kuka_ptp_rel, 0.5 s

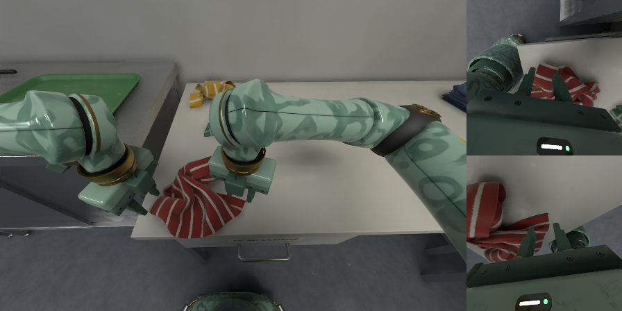R joints 100 15 -77 121 136 -129 -9, 387 -16 865, -1 0 -100, -34 -94 0, 36. L joints 112 54 -88 142 133 -112 19, 370 191 865, 0 0 -100, 96 -28 0, 36. Torso joints 169. Base. Head 0 50. Camera 225 0 1195, 64 0 -77, 0 -100 0

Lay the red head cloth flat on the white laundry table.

R: PTP_REL {A1 -6.88, A2 0.50, A3 -0.57, A4 0.22, A5 -6.54, A6 -1.05, A7 -0.87}
L: PTP_REL {A1 -6.91, A2 -0.49, A3 -1.15, A4 1.23, A5 -8.98, A6 1.79, A7 -3.45}
SET_torso({t1 -1.0})
